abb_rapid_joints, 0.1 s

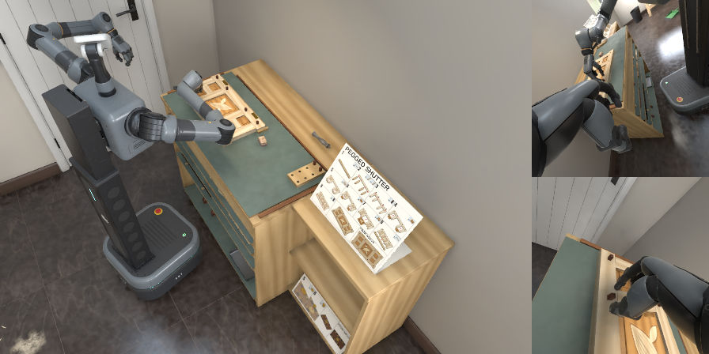R joints 57 37 -68 113 40 -60 39, 518 93 901, 6 3 -100, 64 77 6, 13, tips 16 24 125, 25 65 125, 6 44 75, -13 40 67. L joints 67 123 -94 99 -30 76 71, 368 453 1004, 0 0 -100, -17 99 0, 20, tips 17 -21 107, 26 -72 109, 6 -44 75, -13 -40 67. Torso joints 627. Base. Camera -488 -1356 2294, 47 45 -76, 69 -73 0
T_ROB_R: MoveAbsJ [56.7,36.8,-68.1,112.9,40.4,-59.8,38.6], vmax, fine, tool0;
T_ROB_R: g_MoveTo 13.5;
T_ROB_R: Set_thumb [16.4,24.3,124.5];
T_ROB_R: Set_index [25.1,65.0,125.2];
T_ROB_R: Set_middle [5.6,43.6,74.5];
T_ROB_R: Set_ring [-13.1,40.0,66.7];
T_ROB_L: MoveAbsJ [67.0,123.4,-93.6,98.9,-30.5,75.5,71.2], vmax, fine, tool0;
T_ROB_L: g_MoveTo 20.2;
T_ROB_L: Set_thumb [17.0,-21.1,107.3];
T_ROB_L: Set_index [26.3,-71.8,108.9];
T_ROB_L: Set_middle [5.6,-44.0,74.5];
T_ROB_L: Set_ring [-13.1,-40.2,66.6];
Set_torso [627.5];
Set_base [0.0,0.0,0.0];

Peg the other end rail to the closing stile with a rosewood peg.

T_ROB_R: MoveAbsJ [56.1,41.2,-65.4,117.1,41.8,-62.2,40.1], vmax, fine, tool0;
T_ROB_R: g_MoveTo 10.2;
T_ROB_R: Set_thumb [16.4,28.1,123.8];
T_ROB_R: Set_index [25.7,65.8,124.6];
T_ROB_R: Set_middle [5.6,43.6,73.9];
T_ROB_R: Set_ring [-13.1,40.0,66.8];
T_ROB_L: MoveAbsJ [67.0,123.4,-93.5,99.0,-30.5,75.5,71.3], vmax, fine, tool0;
T_ROB_L: g_MoveTo 20.1;
T_ROB_L: Set_thumb [17.0,-21.4,107.2];
T_ROB_L: Set_index [25.8,-71.0,108.8];
T_ROB_L: Set_middle [5.6,-43.3,74.4];
T_ROB_L: Set_ring [-13.1,-40.7,66.6];
